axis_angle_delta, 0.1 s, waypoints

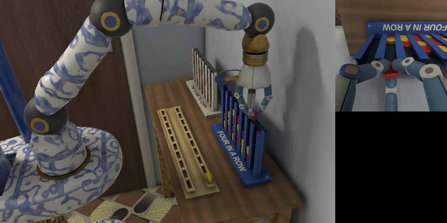R 606 -105 964, 1 0 -100, 50 87 0, 8, tips 0 -11 145, 9 5 145, -13 7 146. Base. Camera 287 -728 1425, 12 83 -54, 98 -20 -9

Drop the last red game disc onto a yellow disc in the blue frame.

position: 0.0 0.0 -0.1; rotation: 0.76 0.21 0.62 0.3; gripper: 0.0; thumb: 0.0 0.3 -0.2; index: -0.5 0.2 -0.1; middle: 0.9 -0.7 -0.5
base: 0.1 0.0 0.0
